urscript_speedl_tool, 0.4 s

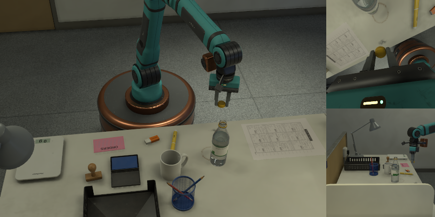R 230 999 1186, 0 100 0, -99 0 16, 31. Camera 1191, 0 66 76, 100 0 0

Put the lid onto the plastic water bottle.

speedl(in_tool([0.202, -0.011, -0.092, 0.00, -0.01, -0.32]), a=5)
rq_move(255)
